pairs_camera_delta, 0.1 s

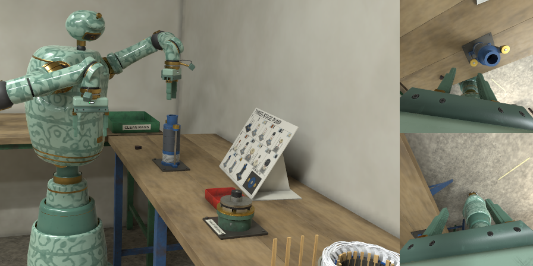R -369 0 1594, -5 98 20, -94 2 -34, 86. L -124 -160 2061, -5 98 20, -30 18 -94, 48. Base. Camera 1412, 5 -98 -20

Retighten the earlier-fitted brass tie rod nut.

R: position x=+0 y=+0 z=+0 rotation rx=+0.0 ry=+0.0 rz=+0.0 | L: position x=+0 y=-1 z=+2 rotation rx=+0.4 ry=-0.1 rz=+0.3 | base forward=+0 left=+0 turn_left=+0.0
